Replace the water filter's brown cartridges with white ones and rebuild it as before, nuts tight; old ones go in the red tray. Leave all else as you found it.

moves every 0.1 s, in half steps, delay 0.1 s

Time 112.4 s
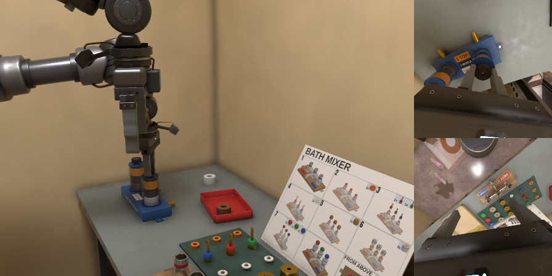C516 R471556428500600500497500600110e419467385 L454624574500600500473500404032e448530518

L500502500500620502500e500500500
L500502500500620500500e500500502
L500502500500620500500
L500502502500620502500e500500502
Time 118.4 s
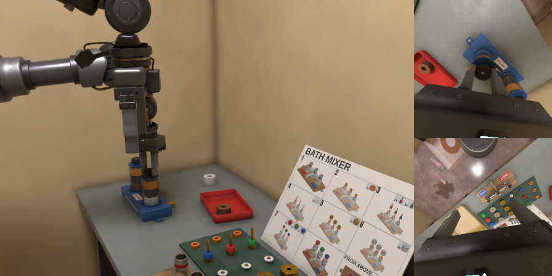C516 R471556428500600500497500600110e419467385 L453625574500600500422500562032e448531518

L500502500500574500500
L500502500500532500500
hold
hold
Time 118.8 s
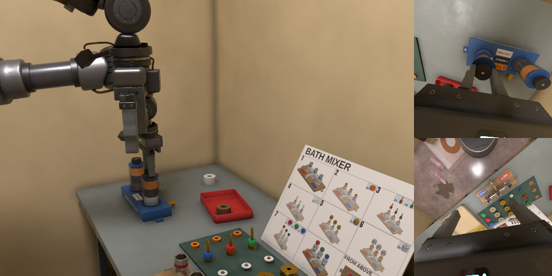C516 R471555428500600500497500600110e418467386 L453625574500600500456500590032e448533518

L500502500500456500510
L500502500500414500500
L500502500500390500500
L500500502500390500500e496472509
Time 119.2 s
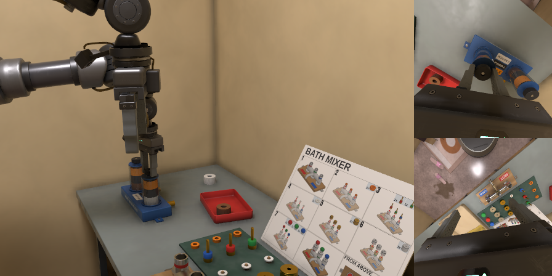C516 R471556428500600500497500600110e419467386 L453625574500600500427500568042e448531518

L500498500500390500500
L500498500500390500500
L498500500500390500500e493474513
L500498500500390500500
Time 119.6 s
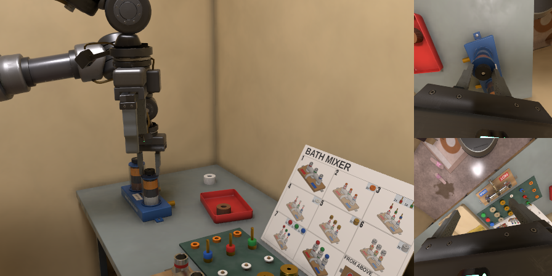C516 R471556428500600500497500600110e419467386 L453625574500600500400500497042e447526520

L500498500500390500500
L500500500500390500500e491472514
L500500500502390500500
L500498500502390500500
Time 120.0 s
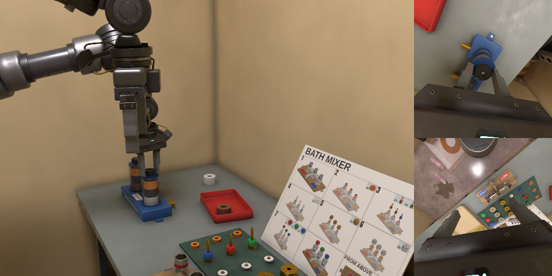C516 R471556428500600500497500600110e419467385 L453625574500600500430500429042e446521523

L500498498500390500500e488470518
L500500500500392498500
L498500500500390500500e494486509
L498500500500390500500
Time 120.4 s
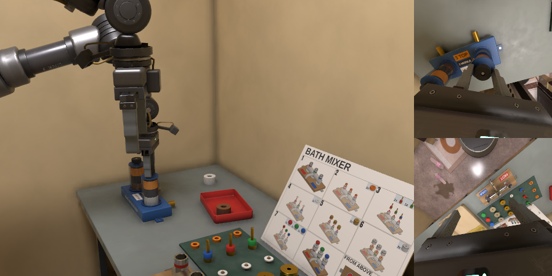C516 R471555428500600500497500600110e419467386 L453625574500600500499500400042e443515527

L500500498500390500500e500500498
L502500500502390500500e500502498
L500500500502390500500e503506495
L500498500500390500500e500500500
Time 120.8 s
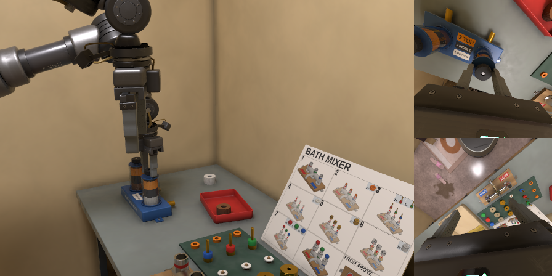C516 R471556428500600500497500600110e419467386 L453625574500600500569500428042e443515527

L498498500500392500500e500500500
L500500500500390500500
L500500500500390500500e500500500
L500500500500404500486
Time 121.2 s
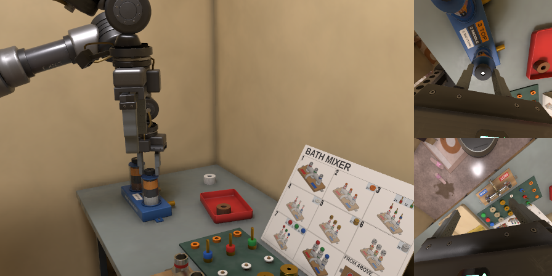C516 R471556428500600500497500600110e419467386 L453625574500600500600500495042e443514527

L500500500500478500500e509518488
L500500500500562500500
L500500498500610500500
L500500498500620500500
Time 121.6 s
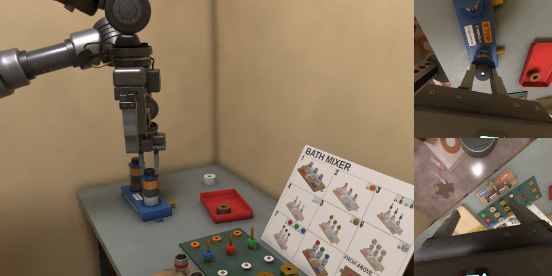C516 R471555428500600500497500600110e419467386 L453625574500600500600500495032e444517525

L500500498500622500500e510526484
L498500498500622500495
L498500500500620500500
L498500500500620500500
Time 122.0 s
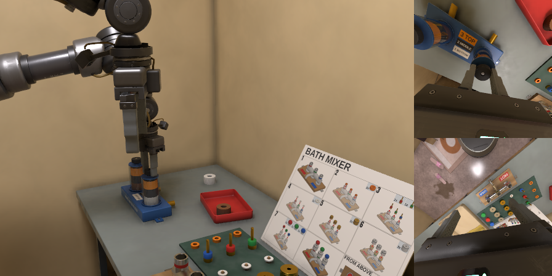C516 R471556428500600500497500600110e419467386 L454625574500600500563500422032e446523522

L498500500500620500500
L498500500500620500500
L498500500500618500500e504522493
L498500500500618500500
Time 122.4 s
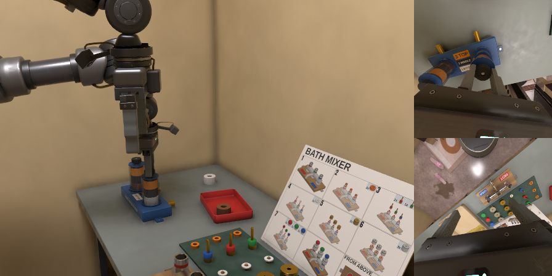C516 R471556428500600500497500600110e419467386 L454625574500600500484500401032e448529519

L498500500500620500500e500504500
L498500500500622500500e500500502
L500500502500620500500e500496502
L500500502500620500500
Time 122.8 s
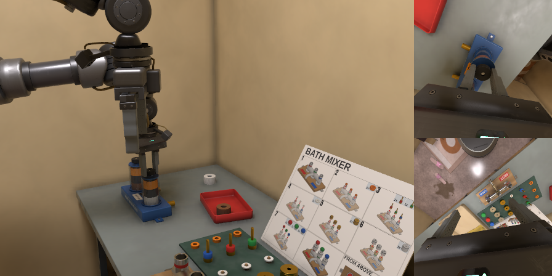C516 R471555428500600500497500600110e418467386 L453625574500600500416500446032e448531518

L500500502500620500500e500500500
L500500502500620500500e500500502
L500500502500620500500e500494500
L500500502500620500500e500500500
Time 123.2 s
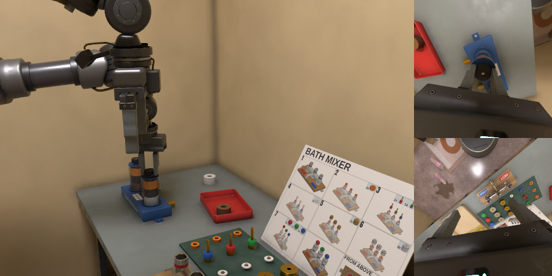C516 R471555428500600500497500600110e418468386 L453625573500600500403500526032e448531518

L500500502500620500500
L500500502500614500500e504516493
L502500502500574500500
hold
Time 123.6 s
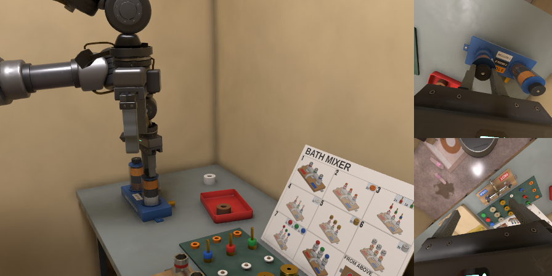C516 R471555428500600500497500600110e418467386 L453625574500600500450500587032e448533518

hold
L502500500502500500500
hold
hold
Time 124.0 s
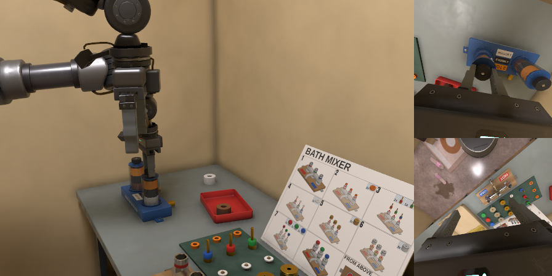C516 R471556428500600500497500600110e419467385 L453625574500600500456500590032e448534518

L502500500500454500510e497482505
L502500500500406500500
L502500500502382500500
L500500502502380500500e496470507
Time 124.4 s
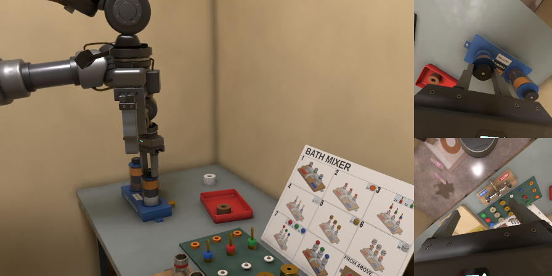C516 R471556428500600500497500600110e418468386 L453625574500600500424500565042e448531519

L498500500500380500500
L498498500500380500500
L498500500500380500500
L500500500500380500500e491468514
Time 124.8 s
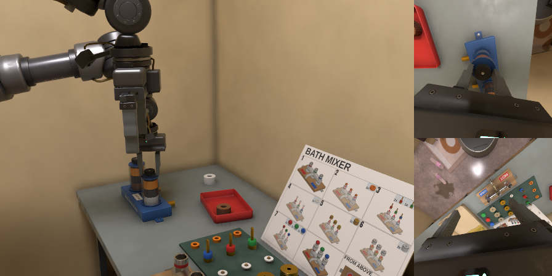C516 R471556428500600500497500600110e419467386 L453625574500600500401500487042e447526521

L500500500500380500500
L500498500502380500500
L500498498502380500500
L500500498500380500500e488468520
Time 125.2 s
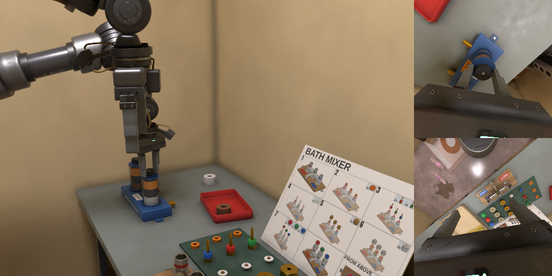C516 R471556428500600500497500600110e419467385 L453625574499600500443500418042e445520524

L500498500500380498500
L498500502500382500500e494486509
L500500500500382500500e501502496
L500500500502382500500
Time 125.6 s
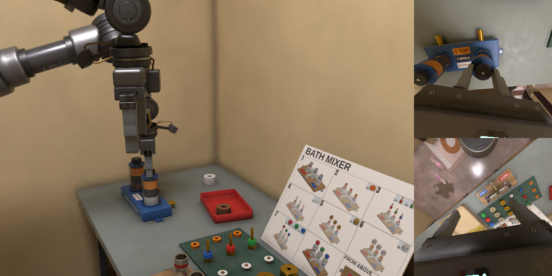C516 R471556428500600500497500600110e419467385 L453625574500600500522500403042e443515527

L502498498502380500500e500500500
L500498500500380500500
L500500500500380500500e502506498
L498500500500396500486
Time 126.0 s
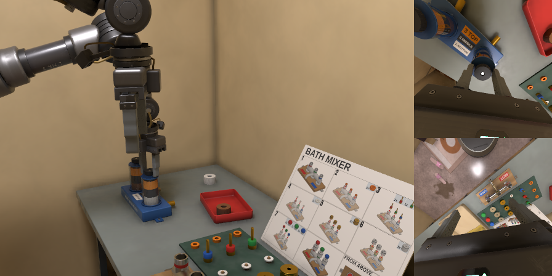C516 R471556428500600500497500600110e419467386 L453625574500600500587500451042e443515527

L500500500500474500500
L500500500500558500500
L500500500500608500500
L500500500500620500500
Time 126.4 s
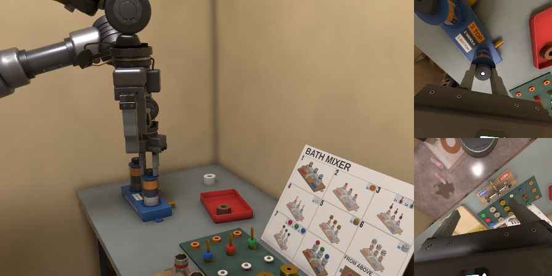C516 R471556428500600500497500600110e419467386 L453625574500600500589500454033e444516526

L500500500500622500494
L500500500500620500500
L500500500500620500500
L500500500500620500500e507526487
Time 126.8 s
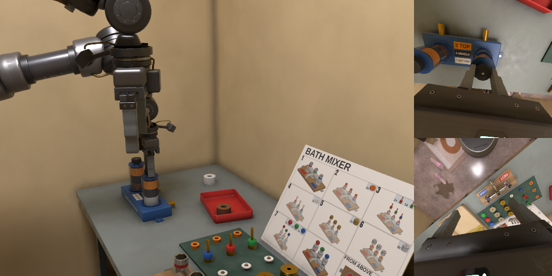C516 R471556428500600500497500600110e419467386 L453625574500600500525500403033e446522522

L500500500500622500500
L500500500500620500500
L500500500500622500500
L500500500500620500500
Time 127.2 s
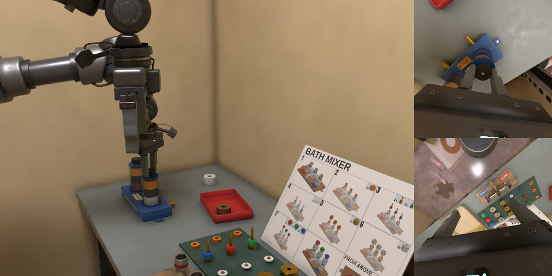C516 R471555428500600500497500600110e418467386 L453625574500600500445500417033e448528519

L500500500500620500500e500508498
L500500500500620500500e500500502
L500500500500620500500e499496504
L500500500500620500500e500498502
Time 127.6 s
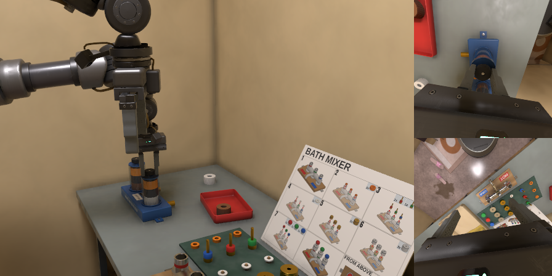C516 R471555428500600500497500600110e418468386 L453625574500600500401500485033e448531518

L500500500500620500500e500498500
L500500500500618502500e500500502
L500500500500620502500
L500500500500612500500
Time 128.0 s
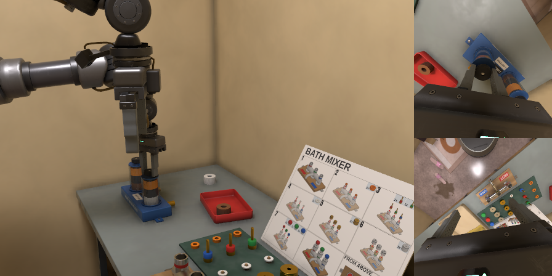C516 R471555428500600500497500600110e419467386 L453625574500600500423500563033e448531518

L500500500500574500500
hold
hold
L500500500500500500500
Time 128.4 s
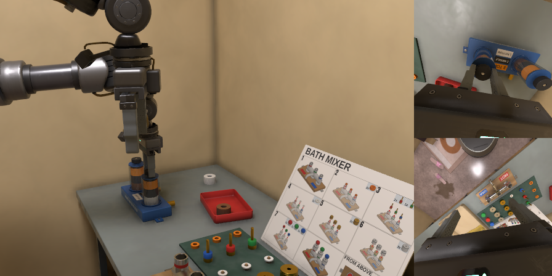C516 R471555428500600500497500600110e419467386 L453625574500600500456500590033e449535517

hold
L500500500500476500510
L500500500500434500509e496478507
L500500500500398500500
L500500500500386500500
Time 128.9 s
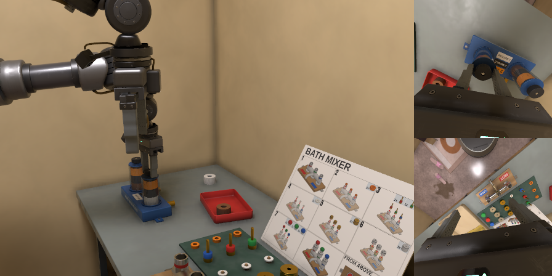C516 R471556428500600500497500600110e418468386 L453626574500600500433500574043e448533518

L500498500500384500500
L498500500500384500500e496472511
L498498500500384500500
L498500500500384500500
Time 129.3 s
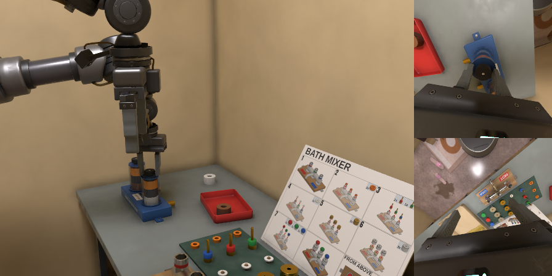C516 R471555428500600500497500600110e418468386 L453625574500600500400500502042e447528520

L500500500500384500500e491468512
L500500500500384500500
L500498500500384500500
L500498500502386500500
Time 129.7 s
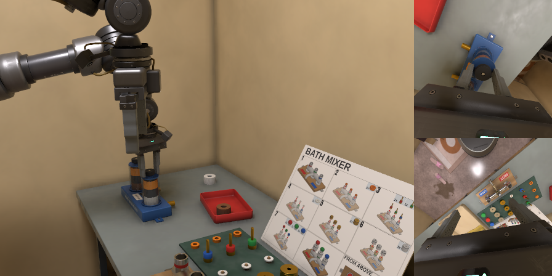C516 R471556428500600500497500600110e418468386 L453626574500600500429500429042e446522523

L500498500502384500500e488468516
L500500498500384500500
L500500500500386500500e493484513
L500500500500386500500
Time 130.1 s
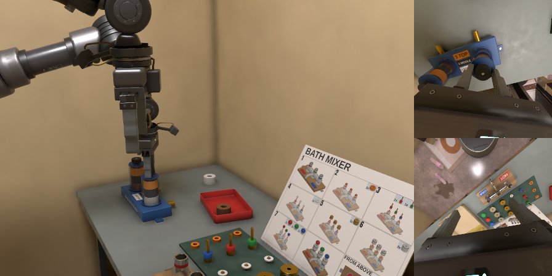C516 R471556428500600500497500600110e418468386 L453625574500600500503500400042e443516526

L500500500500384500500e500500498
L500500500500384500500
L500498500502384500500e503506495
L500498498500384500500
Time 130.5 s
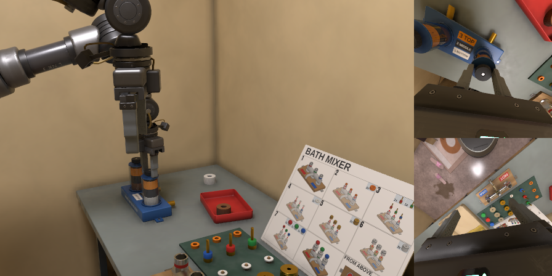C516 R471556428500600500497500600110e418468386 L454626574500600500574500433042e443515527

L498500500500386500500e500500498
L500500500500386500500e500502498
L500500500502384500500e503504495
L500500500502384500500e503504497
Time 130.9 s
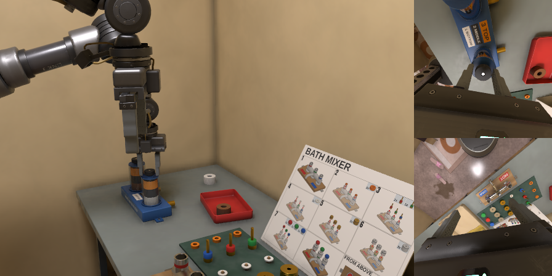C516 R471556428500600500497500600110e418468386 L453625574500600500600500507042e443515527

L500500500500432500486e504506493
L500500500500520500500
L500500498500588500500
L500500500500614500500
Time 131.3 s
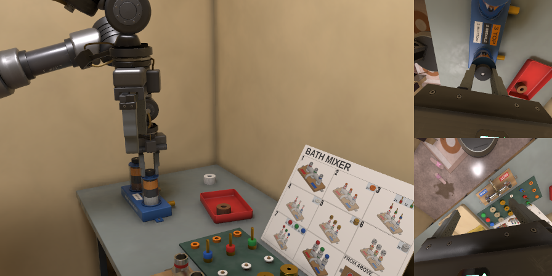C516 R471556428500600500497500600110e419467386 L453625574500600500596500529033e444517526

L500500500500618500500
L500500500500618500494
L500500500500618500500
L500500500500618500500
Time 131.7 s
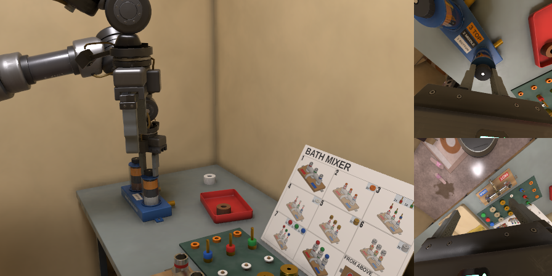C516 R471556428500600500497500600110e418467386 L453625574500600500586500450033e446523522

L500500500500618500500
L500500500500618500500
L500500500500618500500e504522493
L500500500500616500500
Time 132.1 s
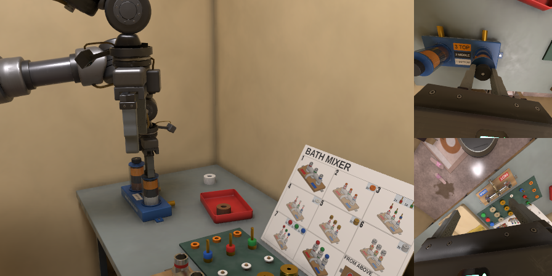C516 R471556428500600500497500600110e418467386 L453626574500600500522500402033e448529519

L500500500500618500500e503512497
L500500500500618500500e500504500
L500500500500618500500e500496500
L500500500500618500500e500500500
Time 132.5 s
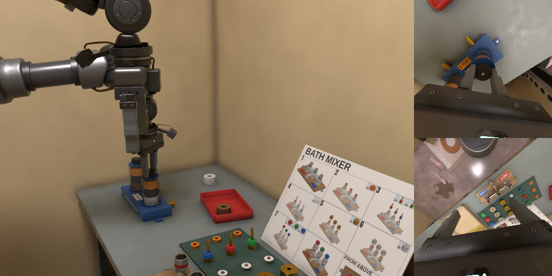C516 R471556428500600500497500600110e419467385 L453626574500600500443500418033e448532518

L500500500500618502500e500498502
L500500500500618502500e500500500
L500500500500618500500e500500500
L500500500500620500500e500500500
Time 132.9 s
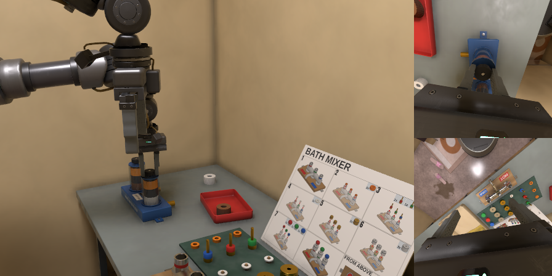C516 R471556428500600500497500600110e418468386 L453626574500600500401500484033e448532518

L500500500500594500500
L500500500500552500500
L500500500500518500504
hold
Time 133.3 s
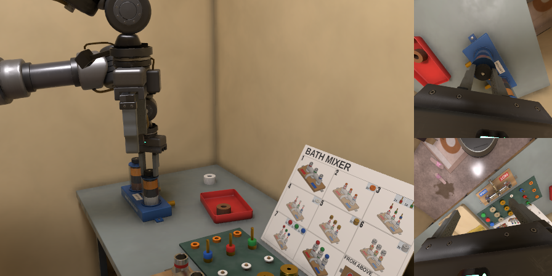C516 R471556428500600500497500600110e418467386 L453626574500600500407500536033e448532518

L500500500500502500504
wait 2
L500500500500510500490
L500500500500522500500
L500500500500532500500e500496500
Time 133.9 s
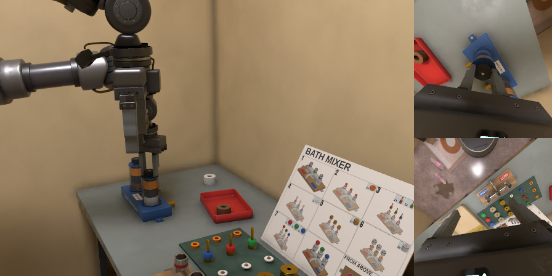C516 R471556428500600500497500600110e418467386 L453626574500600500408500538033e448532518

L498500498500538500500e497484503
L498500498500540500500
L500500500500540500500
L500500500500538502500
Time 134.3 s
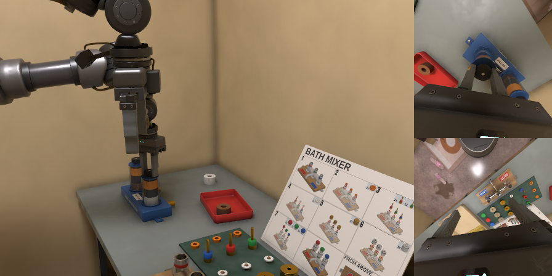C516 R471556428500600500497500600110e418468386 L453626574500600500418500558032e448531518

L500500500500532502500
L500500500500520500500
hold
hold
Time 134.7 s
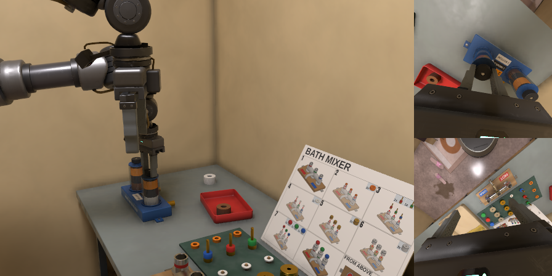C516 R471556428500600500497500600110e418468386 L453626574500600500431500572033e448533518

L500500500500504500513
hold
hold
hold
hold
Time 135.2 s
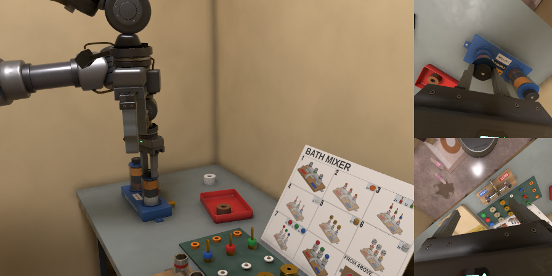C516 R471556428500600500497500600110e418468386 L453626574500600500432500573046e448533518

hold
L500496500
L498482500
L498464502500502500500
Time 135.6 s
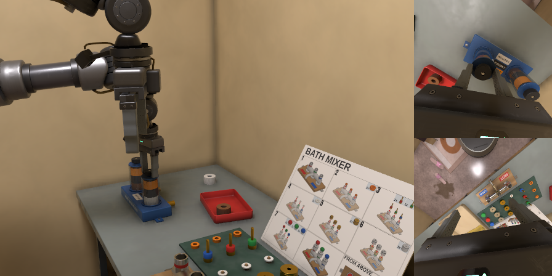C516 R471556428500600500497500600110e418468386 L453625574500600500432500574045e448533518

L494438511e492442509
L486418526500504500508e483416523
L475420550500504500500e479428542
L463438568500506500500e475454558
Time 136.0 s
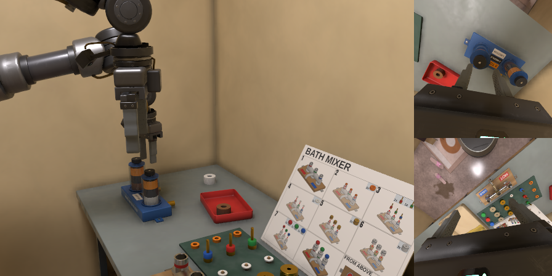C516 R471556428500600500497500600110e419467386 L452612577500600500434500575046e447522520

L465464566
L474486554500504500500
L478498546
L478504546500504502500
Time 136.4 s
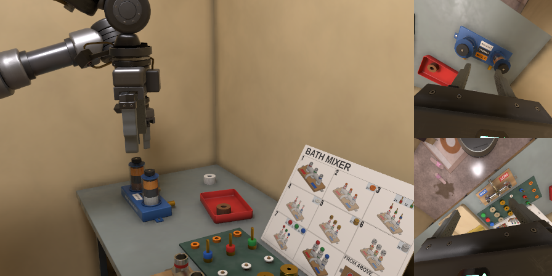C516 R471555428500600500497500600110e419467385 L445606590500600500436500577053e442516530

L469522559500504500500
L465544568500504500500
L468570561500504500500
L481586539500506500500
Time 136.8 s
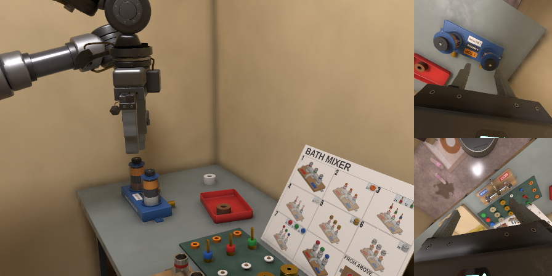C516 R471555427500600500497500600110e419467385 L439611601500600500438500579053e439521542

L492576517
L500552502
L498522498
L498506498
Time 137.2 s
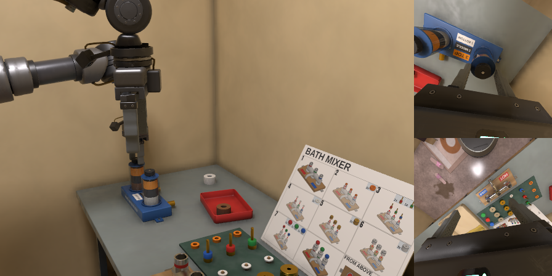C516 R471556428500600500497500600110e419467385 L438625605500600499440500580053e437532549

hold
L500500500
hold
L500500500500502500460
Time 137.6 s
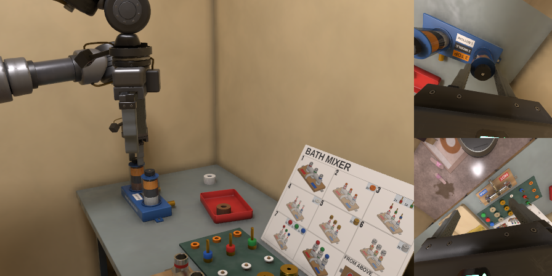C516 R471555428500600500497500600110e419467385 L437626605500600500440500580053e437533549

L500498500500502500460
L500498500500500500460
L500498500500498500460
L500500500500500500463
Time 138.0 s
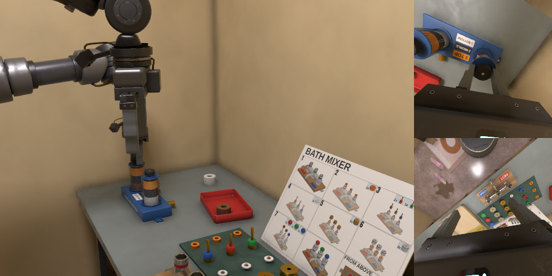C516 R471556428500600500497500600110e419467385 L438625605500600500441500580033e437533549

Le500494500
L500500500500476500500
L500500500500434500500
L500500500500400500500e493470505
